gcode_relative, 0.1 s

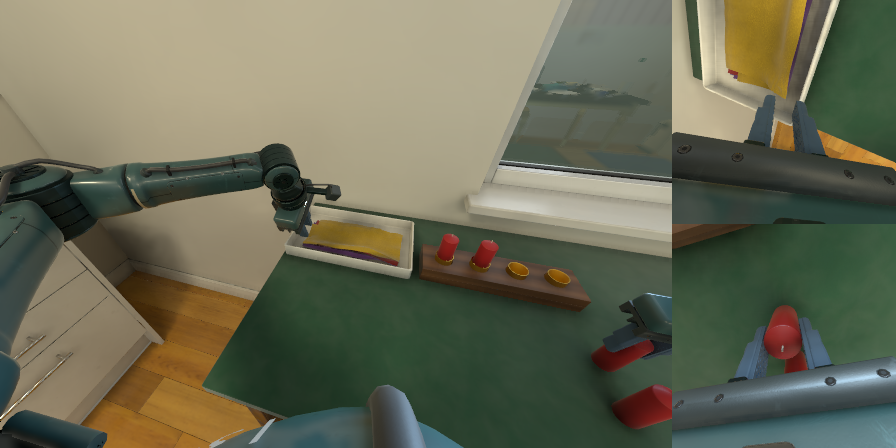R 384 -425 76, 14 -1 -99, -8 -100 0, 34. L 546 174 109, 38 -4 -93, -92 7 -38, 21. Base. Camera 114 16 481, 77 15 -62, 19 -98 0

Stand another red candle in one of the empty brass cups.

T1 G91 G1 X3.0 Y1.6 Z13.2 A0.0 B0.0 C0.0 S27.5
